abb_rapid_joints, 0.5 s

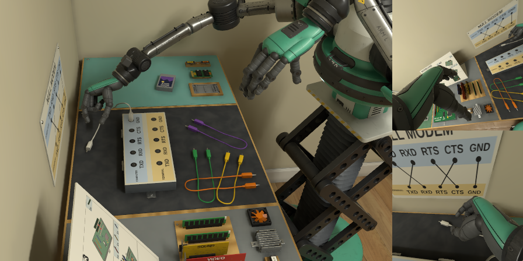R joints 75 42 -86 60 73 -20 63, 724 -244 888, 30 58 -76, 91 -42 4, 14, tips 15 27 124, 15 68 125, 7 43 74, -10 40 66, -21 39 59. L joints 98 52 -51 120 77 -108 59, 429 169 1216, 0 0 -100, -100 0 0, 96, tips 15 12 123, 21 -106 124, 4 -106 125, -13 -107 122, -28 -104 102. Torso joints 274. Base. Camera 842 733 1629, -33 -71 -63, -93 37 7
T_ROB_R: MoveAbsJ [75.3,42.4,-85.9,60.3,73.4,-20.3,62.7], vmax, fine, tool0;
T_ROB_R: g_MoveTo 13.7;
T_ROB_R: Set_thumb [14.5,26.8,124.0];
T_ROB_R: Set_index [15.0,67.8,125.3];
T_ROB_R: Set_middle [6.6,43.2,74.1];
T_ROB_R: Set_ring [-10.2,39.9,65.9];
T_ROB_R: Set_little [-21.3,38.9,59.4];
T_ROB_L: MoveAbsJ [97.8,52.2,-51.4,120.2,76.7,-108.3,58.8], vmax, fine, tool0;
T_ROB_L: g_MoveTo 96.0;
T_ROB_L: Set_thumb [15.1,12.0,123.1];
T_ROB_L: Set_index [21.1,-105.7,124.2];
T_ROB_L: Set_middle [4.0,-106.2,125.3];
T_ROB_L: Set_ring [-12.5,-106.9,121.5];
T_ROB_L: Set_little [-28.1,-104.4,102.2];
Set_torso [273.8];
Set_base [0.0,0.0,0.0];

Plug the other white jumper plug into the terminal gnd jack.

T_ROB_R: MoveAbsJ [72.5,36.5,-84.5,52.2,77.0,-17.7,61.1], vmax, fine, tool0;
T_ROB_R: Set_thumb [13.8,27.0,124.5];
T_ROB_R: Set_index [14.8,67.4,125.3];
T_ROB_R: Set_middle [6.6,43.3,73.6];
T_ROB_R: Set_ring [-10.3,39.8,65.8];
T_ROB_R: Set_little [-21.0,38.9,59.4];
